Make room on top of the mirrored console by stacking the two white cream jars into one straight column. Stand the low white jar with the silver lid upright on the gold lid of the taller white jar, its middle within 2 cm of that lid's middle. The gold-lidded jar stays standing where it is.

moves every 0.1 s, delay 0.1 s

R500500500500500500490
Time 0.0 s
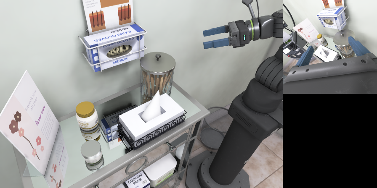C544 R552588409407533517523516596110

R498501498500500499500
R494503495500500497500
R487506489500499494500
R479510483500498491500
R471515477501498488500
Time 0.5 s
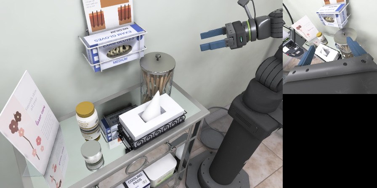C544 R548590406409538516523515596100

R464519471501497486500
R460520468501497486500
R459519469501497487500
R458519469501496489500
R457519469500495490500
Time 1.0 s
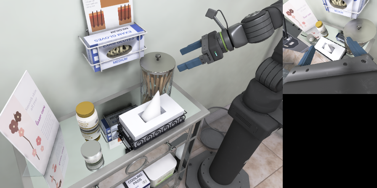C544 R529600391420558513522508597100

R457520469500495491500
R458519470501495493500
R457519469501495494500
R458519470501495495500
R458520470501494496500
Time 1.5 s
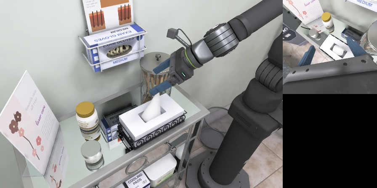C544 R506610375428569508514504599100

R458520471501494497500
R458522470501494497500
R460523471500494498500
R460525471500494498500
R460527471501494499500
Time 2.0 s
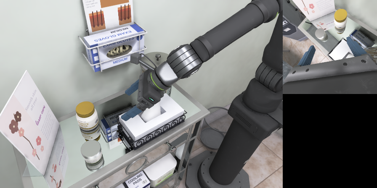C544 R484621359432574501504502600100

R462529472501494499500
R464531473500494500500
R469531477500495500500
R475529482500496500500
R482523488500497501500
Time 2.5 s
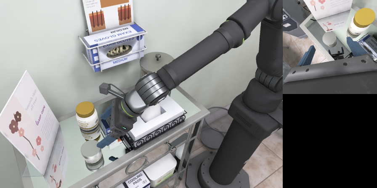C544 R466637346434575496494500600100

R490516495
R496509498
hold
R500500500
hold
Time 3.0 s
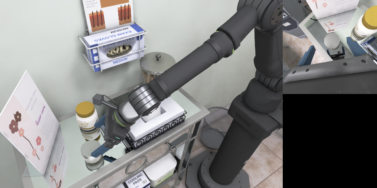C544 R462643344434575495492500600100

hold
R499503500
R498506500
R496513500
R493521500
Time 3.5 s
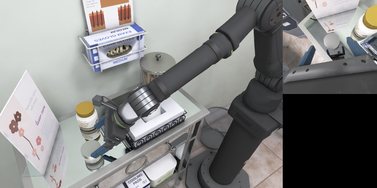C544 R461645344433574495492500600100

R489529500
R486533500
R485533499
R485529499500500500460
R488520499500500500460
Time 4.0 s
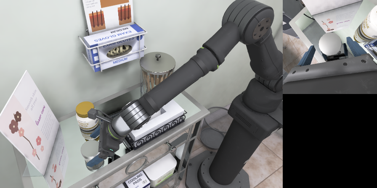C544 R455660343434575495493500600100

R491512499500500500460
R495506499
R498503500500500500472
hold
hold
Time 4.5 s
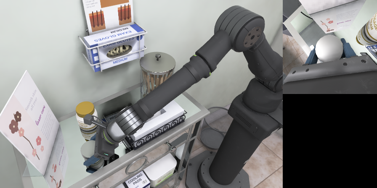C544 R451665343434575495493500600067

hold
hold
R500496500
R500491500
R499483501
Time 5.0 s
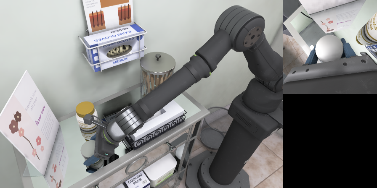C544 R451664343434575495493500600067

R499476502
R499467504
R498461507500501500500
R496458513500502500500
R495458519500503500500
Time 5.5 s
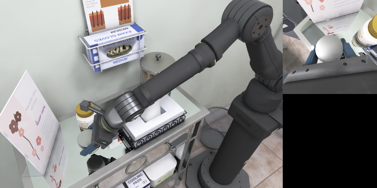C544 R451649345434575496493500600067

R493460526500503500500
R491466531500503500500
R489475537500503500500
R488480540500503500500
R488488542500503500500
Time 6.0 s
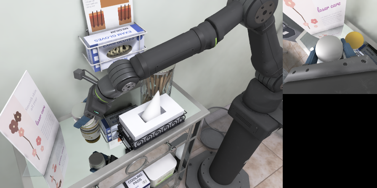C544 R446632361434575499499500600067

R488493541
R490500534
R492502528
R495504518500501500500
R497503512
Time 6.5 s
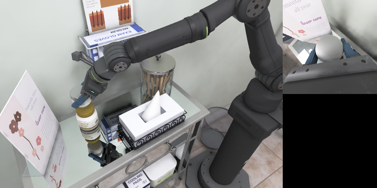C544 R441630379434575500501500600067

R498501505
hold
hold
hold
R500505500
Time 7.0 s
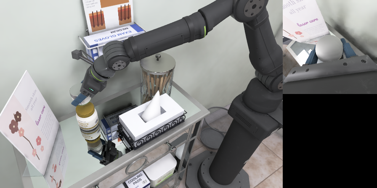C544 R441631381434575501501500600067

R500510500
R500515500
R501516500
R501516500
R500513500
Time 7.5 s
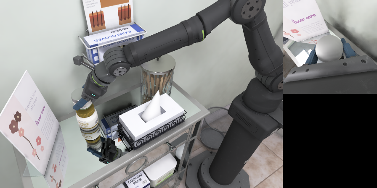C544 R441637381434575501501500600067

R500509500
R500506500
R500503500
R500503500
R500502500
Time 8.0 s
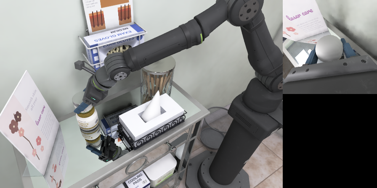C544 R441641381434575501501500600067

hold
hold
R500500500
hold
hold
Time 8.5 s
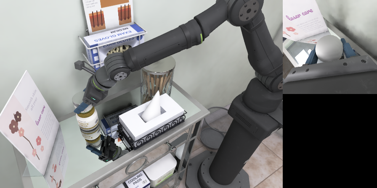C544 R441641381434575501501500600067

hold
R500500500500500500533
hold
hold
hold
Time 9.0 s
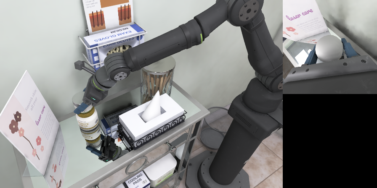C544 R441641381434575501501500600081

hold
hold
R501499500
R504497500
R508493500
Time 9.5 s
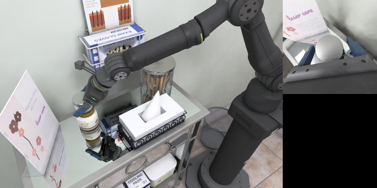C544 R441641381434575501501500600100

R513486500
R518477500
R523468499
R525463499
R525462500
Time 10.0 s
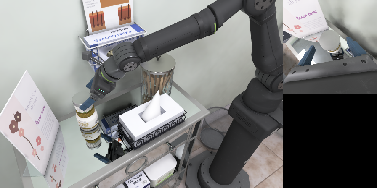C544 R450630381433575501501500600100

R523463501
R519468500
R515474500
R509483500
R505490500
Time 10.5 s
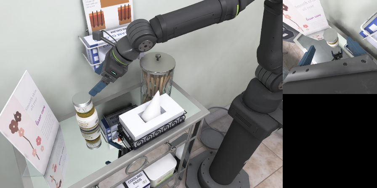C544 R460613381433575501501500600100

hold
hold
hold
hold
R500500500
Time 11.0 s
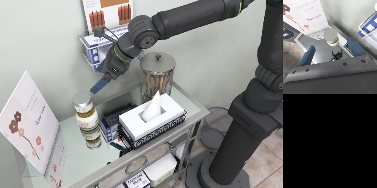C544 R461612381434575501501500600100

hold
hold
hold
hold
hold
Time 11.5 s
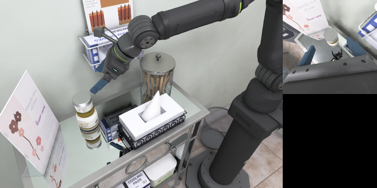C544 R461612381434575501501500600100

done
